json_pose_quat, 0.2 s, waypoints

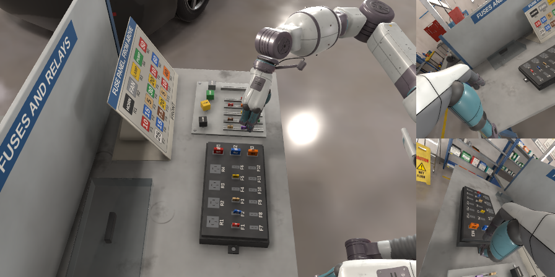R 617 -313 101, 4 7 -100, 46 88 8, 3, tips 21 41 153, 24 75 155, 8 54 93. L 501 247 288, 0 0 -100, -100 0 0, 119, tips 22 14 152, 30 -130 154, 6 -130 154. Camera 740 411 905, 1 -63 -77, -100 -4 1
{"right": {"position": [0.617, -0.313, 0.101], "rotation": [0.013, 0.237, 0.971, 0.040], "gripper": 0.003, "thumb": [0.021, 0.041, 0.153], "index": [0.024, 0.075, 0.155], "middle": [0.008, 0.054, 0.093]}, "left": {"position": [0.501, 0.247, 0.288], "rotation": [0.000, 0.707, -0.707, 0.001], "gripper": 0.119, "thumb": [0.022, 0.014, 0.152], "index": [0.030, -0.130, 0.154], "middle": [0.006, -0.130, 0.154]}}

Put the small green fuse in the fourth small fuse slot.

{"right": {"position": [0.606, -0.369, 0.100], "rotation": [0.014, 0.259, 0.965, 0.045], "middle": [0.009, 0.054, 0.092]}, "left": {"rotation": [0.000, 0.707, -0.707, 0.000]}}
